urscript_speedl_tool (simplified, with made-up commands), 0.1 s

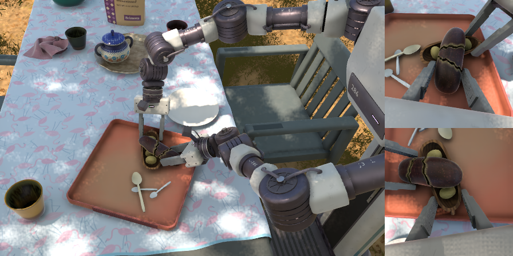R -90 862 744, -2 87 -50, -100 0 4, 54. L -31 858 668, -77 59 23, 41 19 89, 58. Camera 883, 4 73 68, 100 -5 0

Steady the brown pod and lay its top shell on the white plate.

right: speedl(in_tool([-0.003, -0.002, -0.003, 0.00, 0.00, 0.00]), a=5)
right: rq_move(126)
left: speedl(in_tool([0.033, -0.010, -0.053, -0.06, -0.12, -0.04]), a=5)
left: rq_move(121)
